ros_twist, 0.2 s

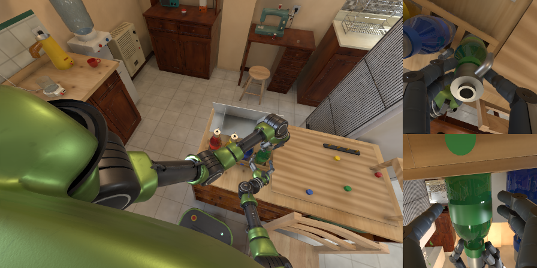R 572 -130 105, 97 14 -19, -15 99 0, 80, tips 0 -49 145, 12 47 146, -12 48 146. L 602 -127 206, -3 5 -100, 51 -86 -6, 36, tips 0 27 146, 12 -26 147, -12 -26 147. Base. Camera 96 30 965, 47 24 -85, 45 -89 0

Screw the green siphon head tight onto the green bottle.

right_twist: {linear: {x: 0.000, y: 0.000, z: 0.000}, angular: {x: 0.00, y: 0.00, z: 0.00}}
right_gripper: {position: 0.080}
right_thumb: {thumb_x: 0.000, thumb_y: 0.000, thumb_z: 0.000}
right_index: {index_x: 0.000, index_y: 0.000, index_z: 0.000}
right_middle: {middle_x: 0.000, middle_y: 0.000, middle_z: 0.000}
left_twist: {linear: {x: 0.000, y: 0.000, z: 0.002}, angular: {x: 0.00, y: 0.00, z: 0.02}}
left_gripper: {position: 0.018}
left_thumb: {thumb_x: 0.000, thumb_y: -0.108, thumb_z: -0.045}
left_index: {index_x: 0.000, index_y: 0.079, index_z: -0.027}
left_middle: {middle_x: 0.000, middle_y: 0.079, middle_z: -0.032}
cmd_vel: {linear: {x: 0.000, y: 0.000}, angular: {z: 0.00}}
